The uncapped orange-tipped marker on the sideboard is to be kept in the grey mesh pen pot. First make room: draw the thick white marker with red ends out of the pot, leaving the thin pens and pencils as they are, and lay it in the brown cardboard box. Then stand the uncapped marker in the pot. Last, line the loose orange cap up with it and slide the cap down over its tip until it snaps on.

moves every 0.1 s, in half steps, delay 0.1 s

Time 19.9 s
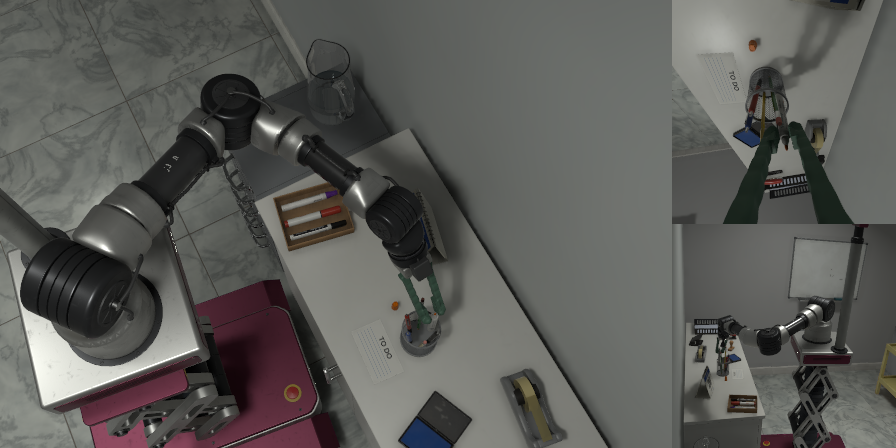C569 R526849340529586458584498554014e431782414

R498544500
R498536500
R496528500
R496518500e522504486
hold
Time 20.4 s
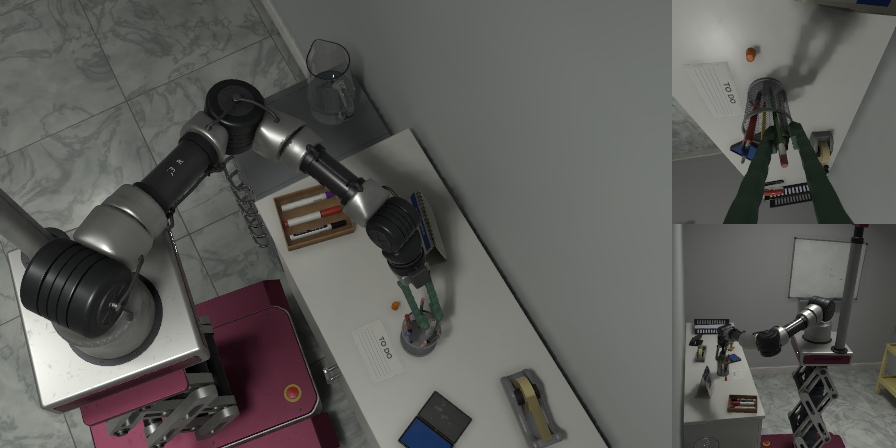C569 R526860340529586458584498554014e432785413

R498500500502500500510
R498500498500500500506
hold
hold
hold
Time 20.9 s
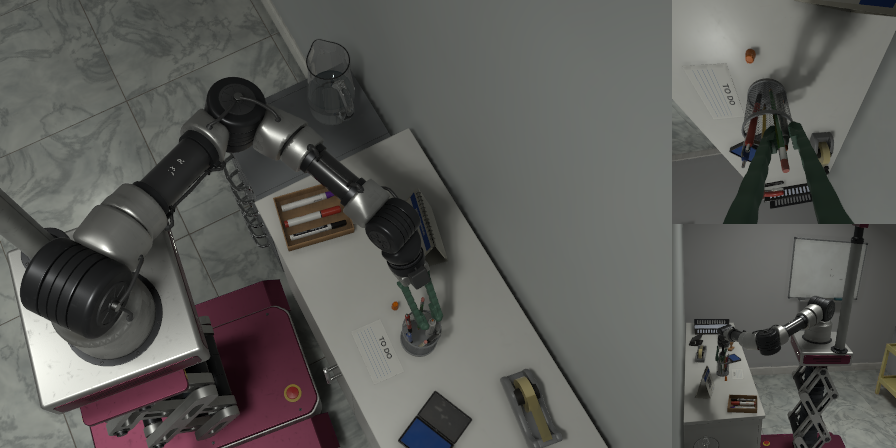C569 R526860340529586458584498554020e432783413

hold
hold
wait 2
R498486498
R498472500
R500460500
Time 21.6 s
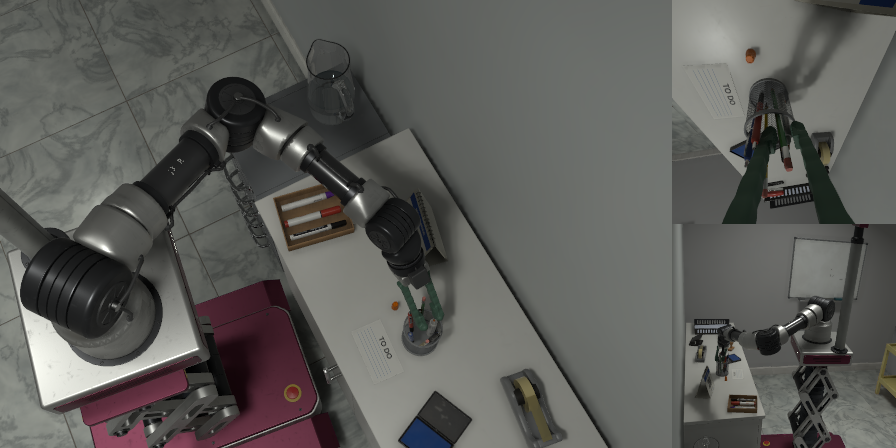C569 R526859340529586458584498554020e432781414

R498454500
R498440498e517482494
R496430502e515476496
R481420512504498502500e506460503
R461424524507494507512e497450508
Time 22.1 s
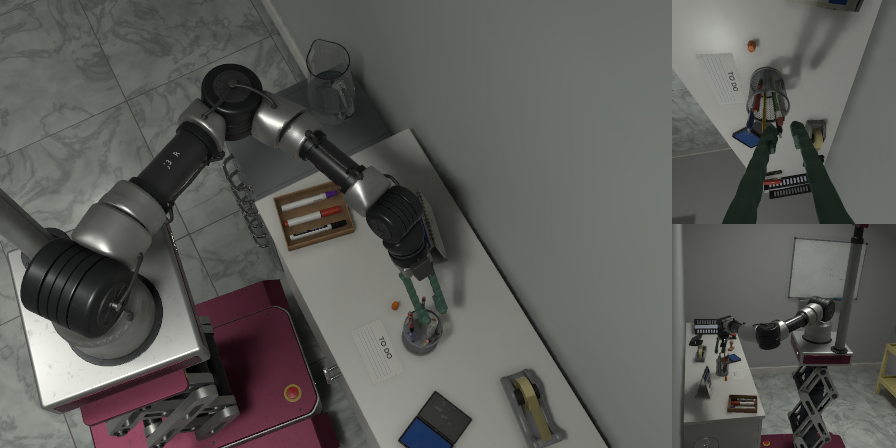C569 R526845341529586458584498554020e432774415

R446458534513488511500e493456507
R444504538516484516500
R457546530514486516500
R472578517509492511500
R483588510e517558488
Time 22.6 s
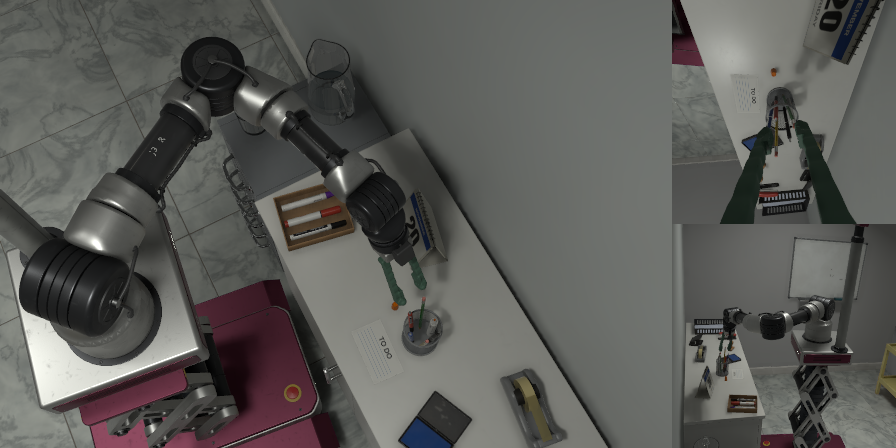C569 R514843349523593472578500563032e428764419

R485586508e513568487
R485586506502500500500e509570487
R487580507e510564485
R487574505
R489562505
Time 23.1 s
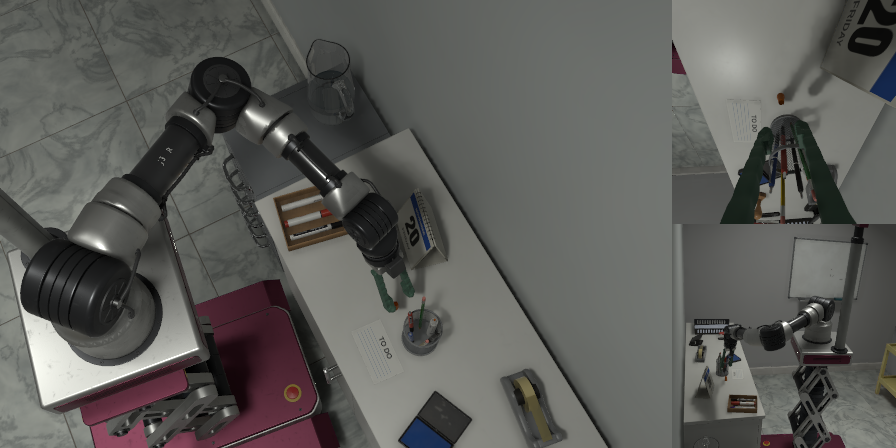C569 R511864352522594473577500563032e426776418

R494534503
hold
R496498498
hold
hold
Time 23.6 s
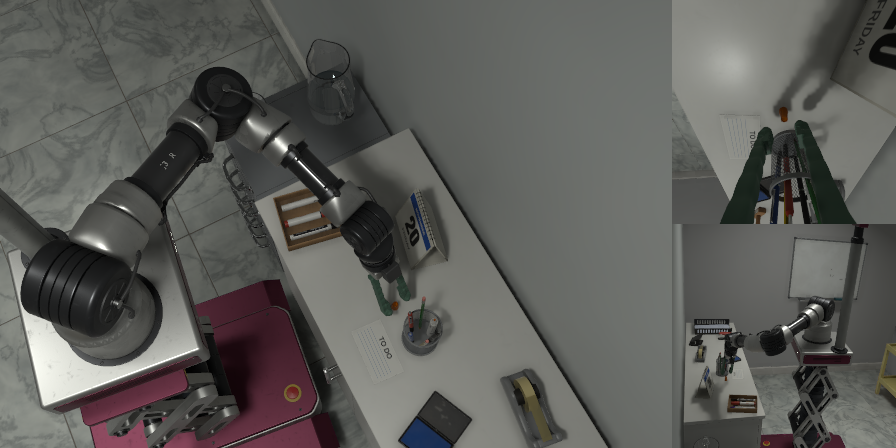C569 R510873353522594473577500563032e426781417

hold
R500514502
R501530506
R502538504e516538482
R498536502
R496530500
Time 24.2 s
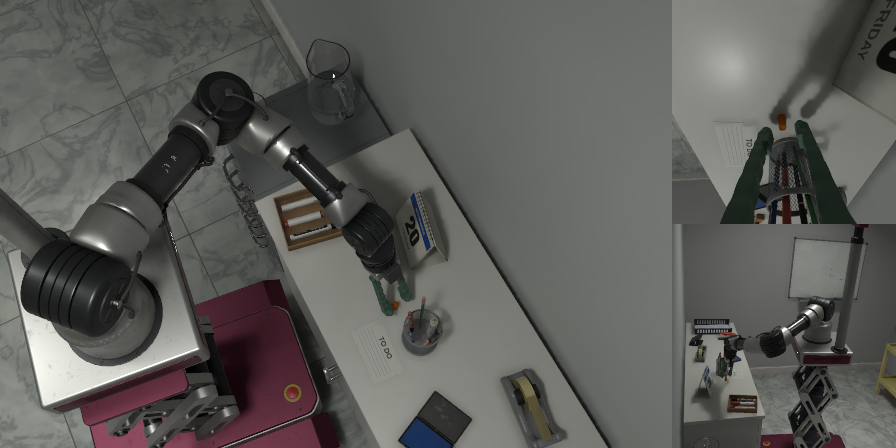C569 R510879353522594473577500563032e426784416

R496520498e526506485
R498510498
hold
hold
R496498500502500500476
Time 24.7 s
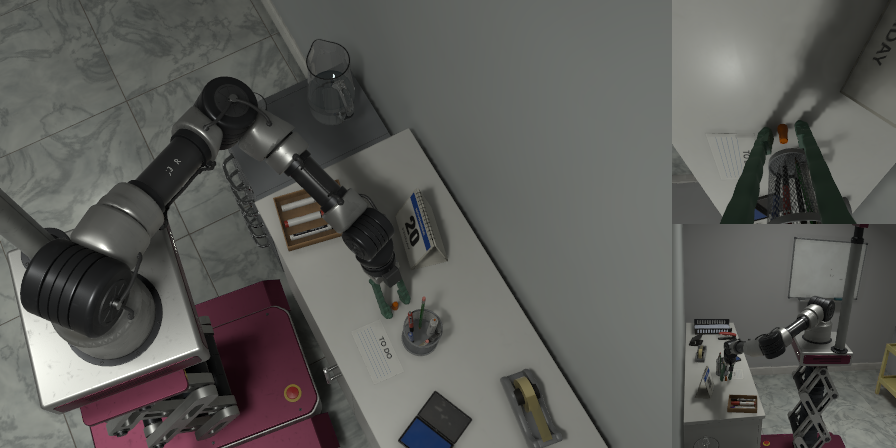C569 R510884354522594473577500563032e427786415

hold
R498498498500500500500
hold
R496494498
R496474498
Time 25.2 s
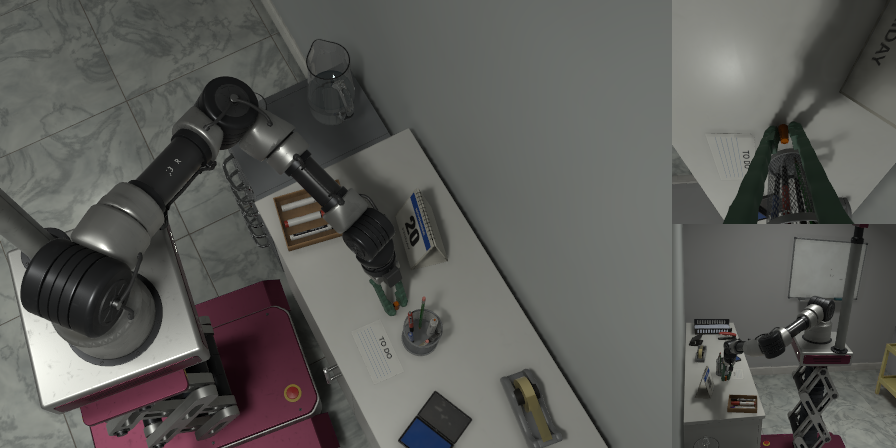C569 R510884354522594474577500564014e427785415

R498450500
R496426500e512468501
R496408498500502500500e508458505
R498398498e514448501
R498396498500502502500e512446501
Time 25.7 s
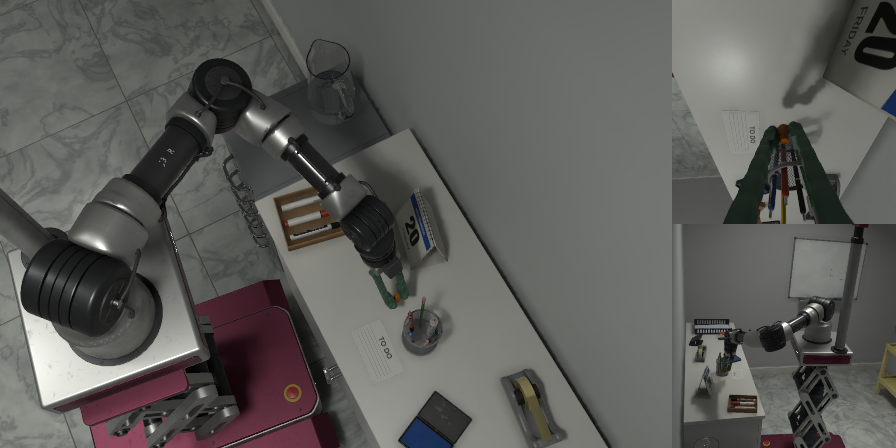C569 R510866354522594474578499563014e426776418

R498396498500504502500e514450498
R500398496
R511404487500504500500
R529414473500506500500e545468477
R553446453500508500500e573496460
